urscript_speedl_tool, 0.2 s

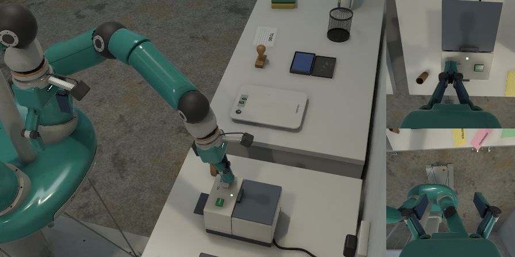R -322 654 690, 0 100 0, -32 0 -95, 96. L 9 973 817, 29 95 -10, -32 0 -95, 0. Camera 1094, -6 70 72, 100 8 0

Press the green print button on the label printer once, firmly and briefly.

speedl(in_tool([0.000, 0.000, 0.000, 0.00, 0.00, 0.00]), a=5) # right
rq_move(0) # right
speedl(in_tool([0.019, 0.007, -0.064, 0.00, 0.00, 0.00]), a=5) # left
rq_move(255) # left
